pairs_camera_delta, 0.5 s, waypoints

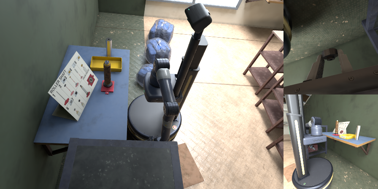R 10 437 1682, -77 30 56, -18 75 -64, 35. Base. Camera 1938, 11 -63 -77

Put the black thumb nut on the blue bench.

position x=+25 y=-125 z=-147 rotation rx=-2.3 ry=+11.4 rz=-10.9 grip=-34 | base forward=+0 left=+0 turn_left=+0.0
